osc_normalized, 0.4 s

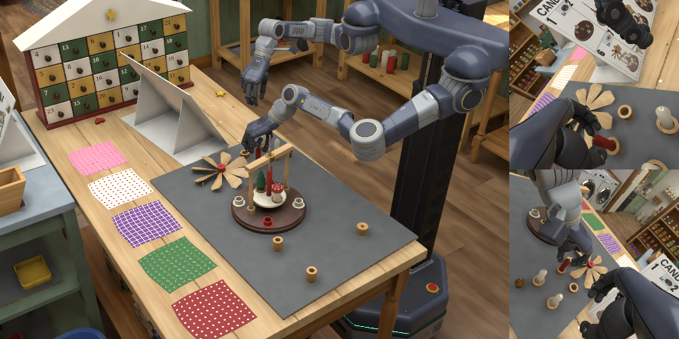R 383 -356 181, 0 0 -100, 90 43 0, 36, tips 15 21 125, 23 72 125, 7 72 125, -10 40 66, -21 39 60. L 468 -227 83, 0 0 -100, -82 57 0, 27, tips 15 -26 125, 23 -68 125, 7 -67 125, -10 -40 66, -22 -39 59. Base. Camera 1349 1079 1166, -44 -67 -60, -83 55 0

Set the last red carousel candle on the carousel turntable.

[0.000, 0.000, 0.000, 0.000, 0.000, 0.000, 0.26, 0.000, 0.000, 0.000, 0.000, 0.000, 0.000, 0.000, 0.000, 0.000, 0.000, 0.000, 0.000, 0.000, 0.000, 0.000, 0.005, -0.003, -0.068, 0.000, 0.000, 0.000, 0.73, 0.001, -0.048, 0.000, 0.000, 0.038, 0.000, -0.002, 0.048, 0.001, 0.000, 0.000, 0.000, 0.000, 0.000, 0.000, 0.000, 0.000, 0.000]
